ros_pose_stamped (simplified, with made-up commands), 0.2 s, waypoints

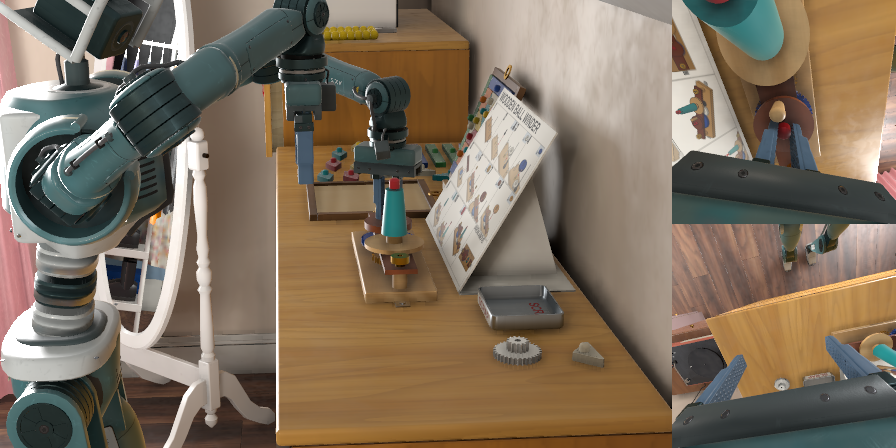R 373 -238 1296, 0 -1 -100, 0 100 -1, 110. L 528 135 1116, 0 1 -100, -90 43 0, 17. Base. Camera 333 -1755 1660, 5 96 -28, 100 -6 -1
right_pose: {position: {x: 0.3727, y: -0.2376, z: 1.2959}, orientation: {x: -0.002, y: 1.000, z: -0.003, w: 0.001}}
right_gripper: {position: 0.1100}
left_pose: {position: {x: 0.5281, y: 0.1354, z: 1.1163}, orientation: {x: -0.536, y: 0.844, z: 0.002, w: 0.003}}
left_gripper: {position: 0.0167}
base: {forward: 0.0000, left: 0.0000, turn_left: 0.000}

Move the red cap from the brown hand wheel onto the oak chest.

right_pose: {position: {x: 0.3826, y: -0.2201, z: 1.2959}, orientation: {x: -0.002, y: 1.000, z: -0.003, w: 0.001}}
left_pose: {position: {x: 0.5293, y: 0.1370, z: 1.1343}, orientation: {x: -0.535, y: 0.845, z: 0.002, w: 0.003}}
left_gripper: {position: 0.0000}
base: {forward: -0.0001, left: 0.0002, turn_left: 0.000}
